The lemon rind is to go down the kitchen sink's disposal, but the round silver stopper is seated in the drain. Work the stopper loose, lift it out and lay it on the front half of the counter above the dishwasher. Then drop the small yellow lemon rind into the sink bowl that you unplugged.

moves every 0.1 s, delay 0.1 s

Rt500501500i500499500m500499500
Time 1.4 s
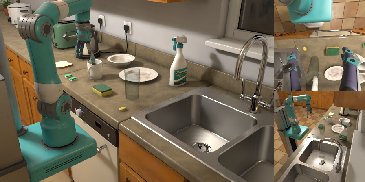C525 R449593532500600500437500578106t500437622i510562623m490562623e422548473

R505502499500501500500t500509500i500491500m500491500
R513506496500502499500t500512500i500488500m500488500
R525510493500503499500t500511500i500489500m500489500
R535514490501505498500t500509499i500490499m500490499
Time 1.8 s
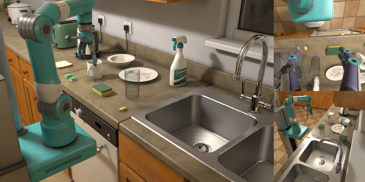C525 R452595531501600500439500579092t500446623i510553624m490553624e421548473

R543518489501506498500t500507499i500490499m500490499
R548520487501506497500t500506500i500489500m500489500
R551521486501507497500t500506500i500488500m500488500
R551522486501507497500t500507500i500488500m500488500
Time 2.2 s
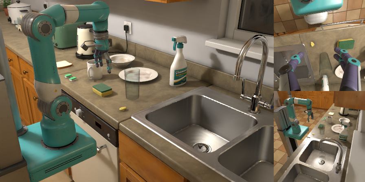C525 R470603526503600502446500584072t500454622i510541623m490541623e422548477

R551522486501507497500t500507500i500488500m500488500
R551522486501507496500t500508500i500489500m500489500
R551521486500507496500t500508500i500495500m500495500
R552521486500507497500t500508500i500495500m500495500
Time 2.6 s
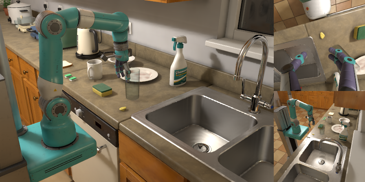C525 R494613519507600503456501590049t500464622i510527623m490527623e434549486

R552521486501507497500t500510500
R552522486501507496500t500504499i500495499m500495499
R551522486501507496500t500516496i500486497m500486497
R551522487501508497500t500504499i500497499m500497499
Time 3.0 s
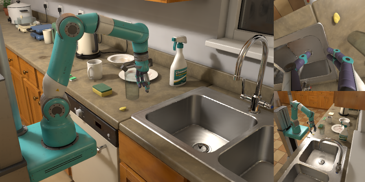C525 R516622514510599503465501594034t500473621i510522622m490522622e450553490

R550524488501508497500t500514497i500492498m500492498
R549526489501509496500t500496502i500507502m500507502
R548529490501509495500
R546533492501508495500
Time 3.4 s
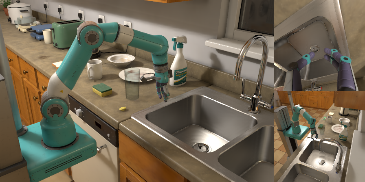C525 R534631509514599503476500597025t500480621i510519622m490519622e462558491

R544536494501505496500
R541539495501502496500
R539542497501501496500
R536545499501500496500
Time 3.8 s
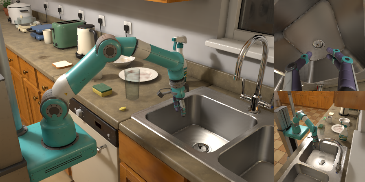C525 R552647506519598504482500598035t500475622i510524624m490524624e478571492

R533547501501500496500
R530549503500500496500
R526548504500500496500
R522545505501500496500
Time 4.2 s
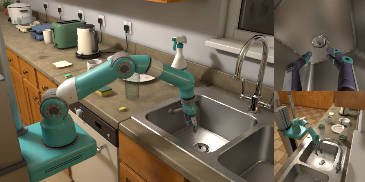C525 R565666506523597504482500598035t500475622i510524624m490524624e490587493

R518536504501500496500
R513526504
R507516503500500498500
hold
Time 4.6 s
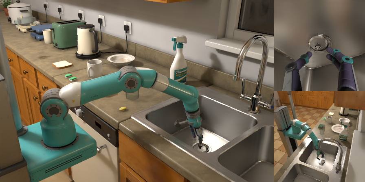C525 R572680508526596505482500598035t500475622i510524624m490524624e496602494

hold
R501501500t500501500i500498500m500498500
R504506499t500503499i500497499m500497499
R506511498501500500500t500512497i500490498m500490498
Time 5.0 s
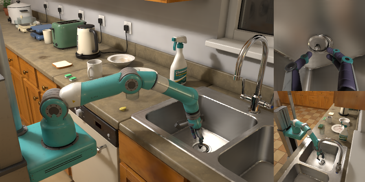C525 R572681508527596505482500598034t500475622i510524624m490524624e496604494

R506514499t500504499i500497499m500497499
R504514499t500511497i500491498m500491498
R502513500t500496502i500503501m500503501
R501510500
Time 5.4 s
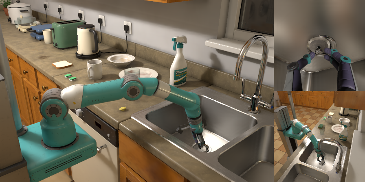C525 R574687507527596505482499598018t500484620i510516622m490516622e498610493

R500507501t500493502
Rt500497501
R500500500t500499500
hold
Rt500505500i500496500m500496500
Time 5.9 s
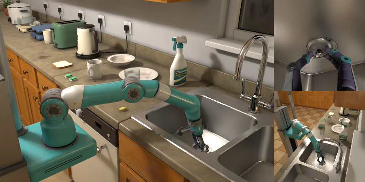C525 R575689507527596506482499598029t500478622i510521623m490521623e498613494

Ri500495500m500495500
Rt500505500i500495500m500495500
Rt500505500i500495500m500495500
Rt500505500i500495500m500495500
Rt500505500i500495500m500495500
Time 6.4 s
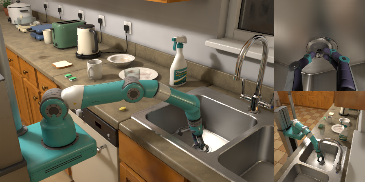C525 R575689507527596506482499598017t500484622i510515623m490515623e498613494

Rt500501500i500499500m500495500
Rt500505498i500497499m500497499
Rt500511495i500492497m500493497
Rt500517492i500488495m500489495
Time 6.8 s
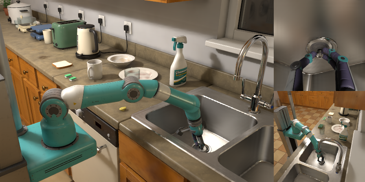C525 R575689507527596506482499598015t500485623i510514624m490513624e498613494

Ri500487495
Ri500487495m500488495
hold
hold
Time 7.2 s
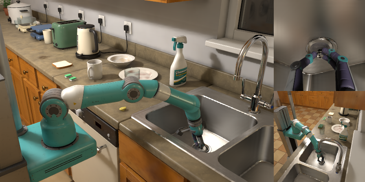C525 R575689507527596506482499598011t500487622i510513623m490512623e498613494

R500499500500497500500
R500498500500494500500
R500498500500492500500
R500497500500492500500
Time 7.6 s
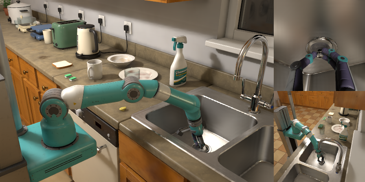C525 R575689507527596507478500597011t500487622i510513623m490512623e498613493

R500496500500493500500
R500495499500494500500
R500493499500495500500
R500490500500497500500
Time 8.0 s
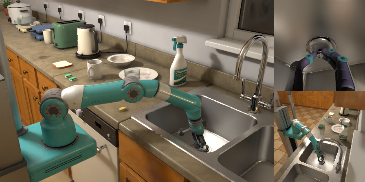C525 R575687507526596509468500595011t500487622i510513623m490512623e498612492

R500487500
R500486500
R500491500
R500497500
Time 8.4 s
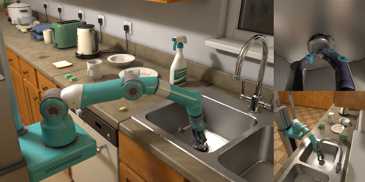C525 R575682507526596510465500594011t500487622i510513623m490512623e498609492

hold
hold
R497491500
R494481501
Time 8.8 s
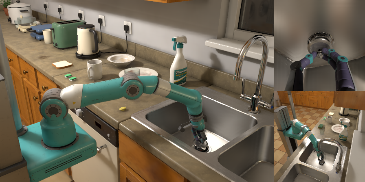C525 R574681507526596510465500594011t500487622i510513623m490512623e497607492

R490468502
R487458502
R484451502
R482448503500501500500
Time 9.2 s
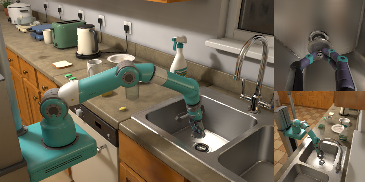C525 R570667508526596510465500594011t500487622i510513623m490512623e494596492

R479448504
R475449504
R468454505
R461461506
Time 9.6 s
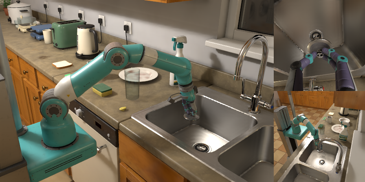C525 R561645510527596510466500594011t500487622i510513623m490512623e484578492

R454470508499497501500
R450478509499495501500
R447486509500495501500
R444493509500495501500
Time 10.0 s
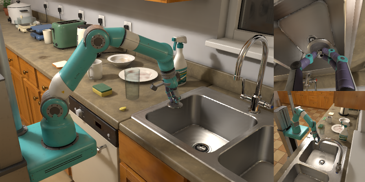C525 R541634513527596510462500593011t500487622i510513623m490512623e467562491

R444497509500495501500
R444498509500495501500
R444498509500495501500
R443499510500495501500
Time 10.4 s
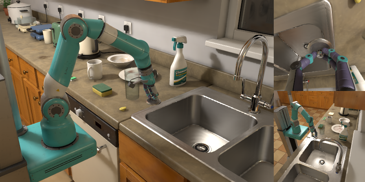C525 R518632516526596512456500590011t500487622i510513623m490512623e449552489

R444500514500494501500
R446501519500492501500
R450502525500490501500
R454504531500488501500
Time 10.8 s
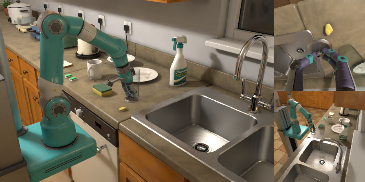C525 R492632524525596515446501584011t500487622i510513623m490512623e429548483

R458506536500486501500
R462507538500485501500
R469510534500488501500
R476514526500491501500
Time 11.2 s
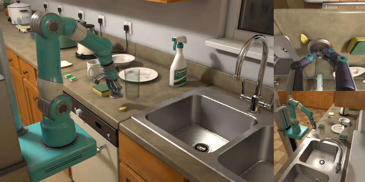C525 R478635537522596518432501574011t500487622i510513623m490512623e427548483

R484520518
R490523511501498501500
R495519506
R498513503
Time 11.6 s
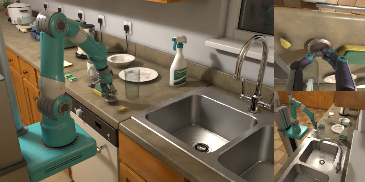C525 R471644544520596520428501569011t500487622i510513623m490512623e431549490

R499509501
R500507500
R500504500
R500502500
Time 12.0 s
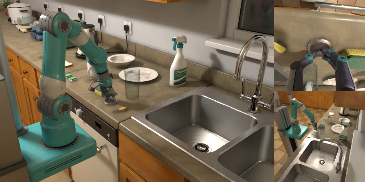C525 R471647544519596520428500569011t500487622i510513623m490512623e432549491

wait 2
Rt500511496i500490497m500491497
R500499500t500504499i500497499m500497499
R500498500t500499500i500501500m500501500
Rt500498500i500502500m500502500
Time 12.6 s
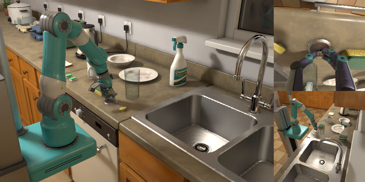C525 R471647544519596520428500569012t500486622i510513623m490512623e432549492

R500498500t500497500i500503500m500503500
R500497500t500496500i500504500m500504500
R500493499t500488500i500512500m500513500
R499488497t500488500i500513500m500513500
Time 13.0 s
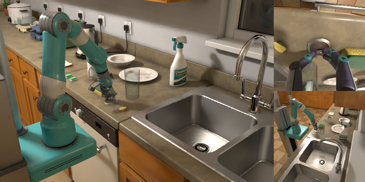C525 R471646544519596520428500569019t500483622i510516623m490515623e432549491

R500482493m500511500
R503478490
R507481487497498502500t500498500
R511487485494496505500
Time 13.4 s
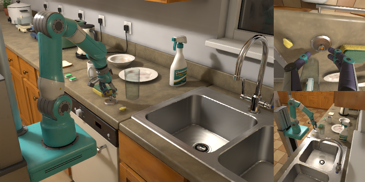C525 R471639541519596520428500569042t500471622i510528623m490528623e429548485

R518495480492494507500
R523500476490493508500
R525502475489493508500
R523503477490494507500
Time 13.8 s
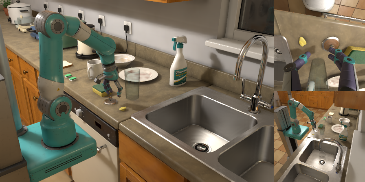C525 R478636533509599511423500563044t500471622i510529623m490529623e431548487

R517503482493495505500
R512502487495497504500
R506501493
hold
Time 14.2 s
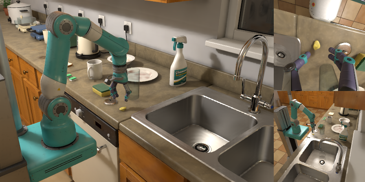C525 R485637525500600501418499558044t500471622i510529623m490529623e438550490

R500500500
hold
hold
hold
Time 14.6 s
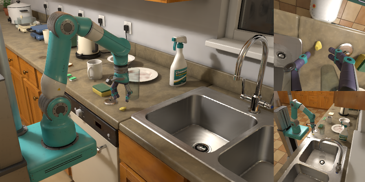C525 R486637525500600500418500558044t500471622i510529623m490529623e439550491

R501507500t500502500i500498500m500499500
R501515500t500507499i500494499m500495499
R501522500t500502500i500498500m500498500
R501524500t500508498i500494499m500493499
R502521499t500499500i500499500m500499500
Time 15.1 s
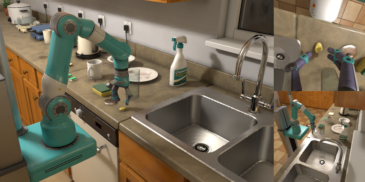C525 R486642525500600500418500558037t500475622i510526623m490526623e441551492

R502516499t500499500
R500509500
hold
R500500500
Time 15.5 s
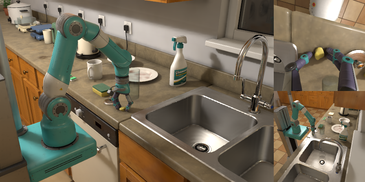C525 R487650524500600500418500558035t500475622i510524623m490524623e445552495

hold
Rt500504500i500496500m500497500
Rm500496500
Rt500504500i500495500
Rt500504500i500496500m500496500
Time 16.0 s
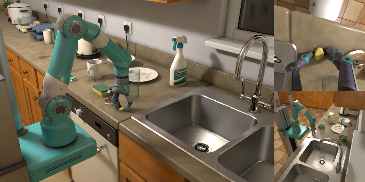C525 R487650524500600500418500558031t500477622i510522623m490523623e445552495

Rt500504500i500496500m500496500
Rt500504500i500496500m500496500
Rt500504500i500496500m500496500
Rt500504500i500496500m500496500
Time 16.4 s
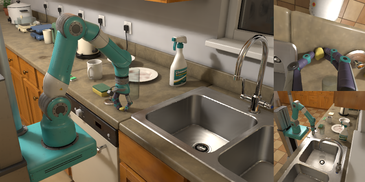C525 R487650524500600500418500558022t500481622i510517623m490518623e445552495

Rt500499500i500495500m500501500
Rt500502499i500498499m500499499
Rt500505498i500497499m500496499
Ri500499499m500497499
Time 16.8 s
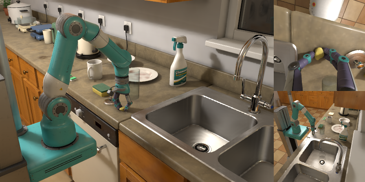C525 R487649524500600500418500558021t500481622i510515623m490518623e445552495

Rt500504499m500498500
hold
hold
R502492500i500497499
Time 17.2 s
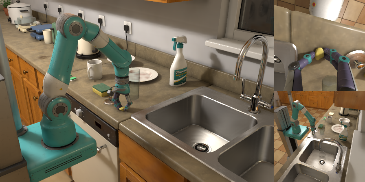C525 R487649524500600500418500558020t500483622i510516623m490518623e445552495

R505482500
R512472498500499500500
R520468496500500500500
R528475494501506498500
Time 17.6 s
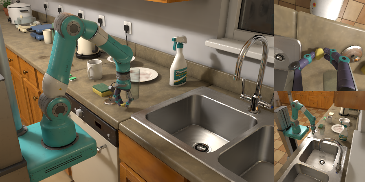C525 R489643524500600500418500557019t500483622i510516623m490518623e443551493

R533487493502513497500m500496499
R542496492502517496500m500497499
R549500491503517495500
R553502490503517495500
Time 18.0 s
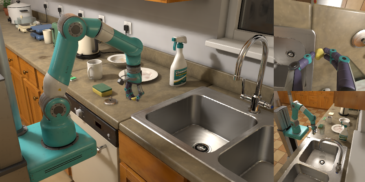C525 R503636521503600502428501569019t500483622i510516623m490517623e448552493

R554503489503517495500t500503499i500497499m500497499
R554504489503518495500t500504499i500496499
R554505489503518495500
R551508490503518494500
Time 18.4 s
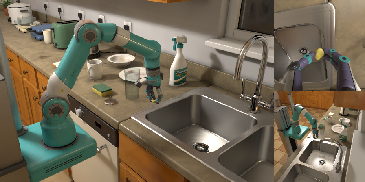C525 R528637517511599505450501587019t500483622i510515623m490517623e465561494

R548513491502518494500m500496499
R545519493502516495500
R543524494503513495500
R541532494502508495500
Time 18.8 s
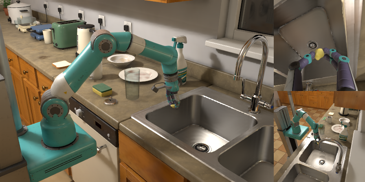C525 R546642513518598505470501595019t500483622i510515623m490517623e475568494

R538539494501504495500
R533544496501502495500
R528547498501501495500
R525550498501501495500
